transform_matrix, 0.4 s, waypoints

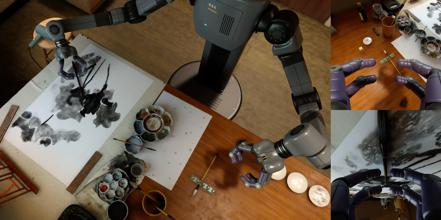R 588 -552 790, 36 52 -78, -82 57 0, 19, tips 22 -19 156, 22 19 156, -22 19 156, -22 -19 156. L 611 374 1022, 49 -34 -80, -56 -83 0, 45, tips 22 32 156, 22 -32 156, -22 -32 156, -22 32 156. Camera 885 224 1943, -32 -21 -92, -55 83 0
right matrix: -0.444 -0.821 0.360 0.588 -0.638 0.571 0.517 -0.552 -0.630 0.000 -0.777 0.790; gripper: 0.019; thumb: 0.022 -0.019 0.156; index: 0.022 0.019 0.156; middle: -0.022 0.019 0.156; ring: -0.022 -0.019 0.156
left matrix: 0.668 -0.560 0.490 0.611 -0.448 -0.828 -0.336 0.374 0.594 0.005 -0.804 1.022; gripper: 0.045; thumb: 0.022 0.032 0.156; index: 0.022 -0.032 0.156; middle: -0.022 -0.032 0.156; ring: -0.022 0.032 0.156

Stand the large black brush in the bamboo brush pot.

right matrix: -0.443 -0.821 0.360 0.588 -0.638 0.571 0.517 -0.552 -0.630 -0.001 -0.777 0.770; index: 0.022 0.019 0.155; middle: -0.022 0.019 0.155; ring: -0.022 -0.019 0.155
left matrix: 0.668 -0.560 0.490 0.611 -0.448 -0.828 -0.336 0.374 0.595 0.005 -0.804 1.022; thumb: 0.022 0.032 0.157
